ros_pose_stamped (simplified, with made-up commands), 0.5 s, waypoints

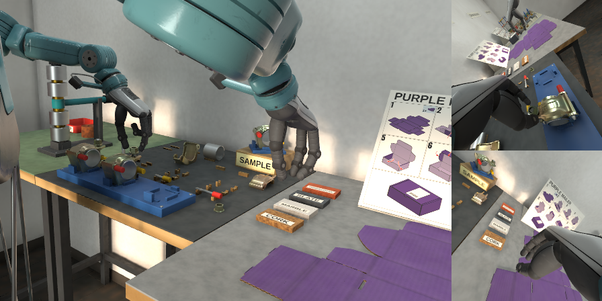R 521 -242 147, 0 0 -100, 100 0 0, 17, tips 15 31 124, 21 62 126, 4 63 125. L 416 178 104, 0 0 -100, -61 79 1, 15, tips 15 -26 124, 15 -68 126, 6 -44 74. Base. Camera 76 -669 335, 57 78 -25, 82 -57 6
right_pose: {position: {x: 0.5207, y: -0.2422, z: 0.1468}, orientation: {x: 0.706, y: 0.708, z: -0.001, w: 0.001}}
right_gripper: {position: 0.0166}
right_thumb: {thumb_x: 0.0150, thumb_y: 0.0313, thumb_z: 0.1240}
right_index: {index_x: 0.0212, index_y: 0.0624, index_z: 0.1256}
right_middle: {middle_x: 0.0039, middle_y: 0.0632, middle_z: 0.1255}
left_pose: {position: {x: 0.4164, y: 0.1781, z: 0.1044}, orientation: {x: 0.323, y: -0.946, z: -0.003, w: 0.001}}
left_gripper: {position: 0.0149}
left_thumb: {thumb_x: 0.0152, thumb_y: -0.0259, thumb_z: 0.1244}
left_index: {index_x: 0.0155, index_y: -0.0679, index_z: 0.1259}
left_middle: {middle_x: 0.0058, middle_y: -0.0436, middle_z: 0.0740}
base: {forward: 0.0000, left: 0.0000, turn_left: 0.000}

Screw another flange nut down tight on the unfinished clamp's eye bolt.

right_pose: {position: {x: 0.5202, y: -0.2421, z: 0.1467}, orientation: {x: 0.706, y: 0.708, z: -0.002, w: 0.001}}
right_gripper: {position: 0.0172}
right_thumb: {thumb_x: 0.0151, thumb_y: 0.0310, thumb_z: 0.1240}
right_index: {index_x: 0.0211, index_y: 0.0627, index_z: 0.1255}
right_middle: {middle_x: 0.0039, middle_y: 0.0638, middle_z: 0.1254}
left_pose: {position: {x: 0.4175, y: 0.1789, z: 0.1044}, orientation: {x: 0.745, y: -0.667, z: 0.001, w: -0.001}}
left_gripper: {position: 0.0146}
left_thumb: {thumb_x: 0.0150, thumb_y: -0.0261, thumb_z: 0.1244}
left_index: {index_x: 0.0156, index_y: -0.0674, index_z: 0.1254}
left_middle: {middle_x: 0.0062, middle_y: -0.0434, middle_z: 0.0736}
base: {forward: 0.0001, left: 0.0000, turn_left: 0.000}
